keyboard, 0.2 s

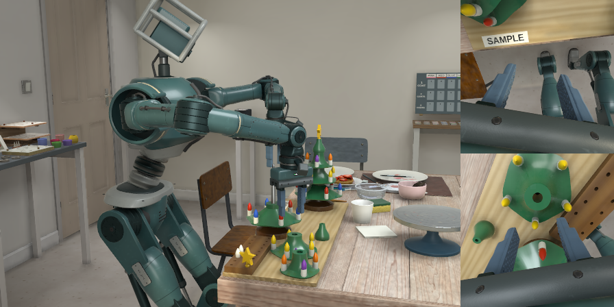R 162 410 1391, 0 100 1, -90 0 -45, 51. L 150 351 1778, 0 100 0, -62 0 -79, 55. Base. Camera 535, 0 18 98, 100 2 0

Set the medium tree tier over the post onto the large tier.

R> d5 f14 s21
